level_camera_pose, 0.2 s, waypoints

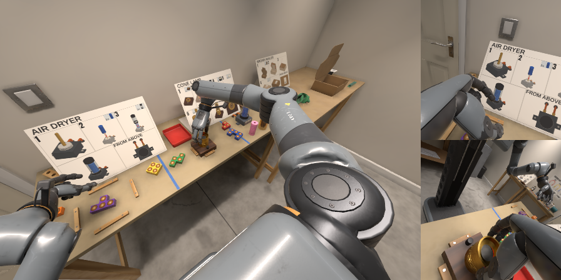R -41 506 534, -2 100 0, -45 -1 -89, 63, tips 17 7 124, 27 86 125, 6 87 124, -13 41 66. L -415 423 228, 21 69 69, 95 1 -30, 29, tips 16 -15 123, 26 -77 125, 6 -44 74, -13 -40 66. Base. Head -33 45. Camera 593, 0 71 71, 100 0 0
R490626384498600500455499411063t500500500i500500500m500500500r500500500 L396606307521569569595501470029t500500500i500500500m500500500r500500500 B500500500 E500500

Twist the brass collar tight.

R490627383499600500498500400063 E501500
